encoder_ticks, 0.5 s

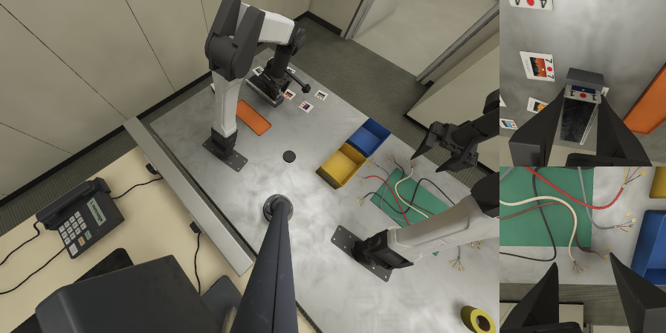R joints 1 26 73 82 91 0, 397 -296 120, -2 -2 -100, -3 100 -2, 75. L joints 2 15 102 59 99 82, 404 271 53, 7 16 -98, -98 18 -4, 49. Camera -116 34 619, 29 22 -93, 61 -79 0
2064,2344,2879,2985,3086,2044,75,2073,2220,3207,2721,3177,2977,49

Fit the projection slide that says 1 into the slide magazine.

2064,2344,2879,2985,3086,2044,75,2073,2221,3211,2715,3177,2977,46
